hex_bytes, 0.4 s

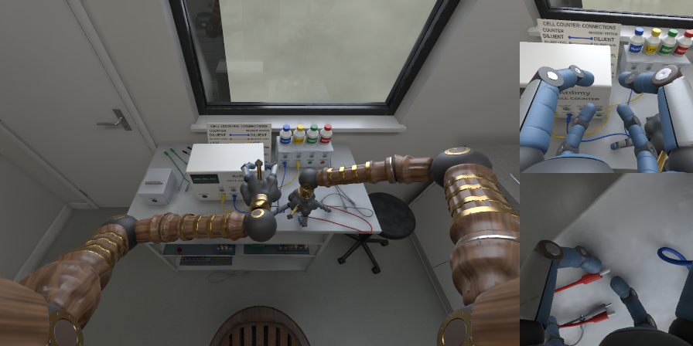R 189 910 488, 0 100 0, -11 0 99, 24, tips 0 -22 163, 146 0 157, 0 22 163, -146 0 157. L 3 600 494, 0 39 92, 67 -68 29, 57, tips 0 38 179, 38 0 179, -1 -38 179, -38 0 179. Base. Head 0 50. Camera 1742, 0 77 64, 100 0 0

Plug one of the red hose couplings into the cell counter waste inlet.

800800800800800800F2B8008578018008008008007AE802800800800800800800800800800B65800800800800800800800800800800800800800800800800800
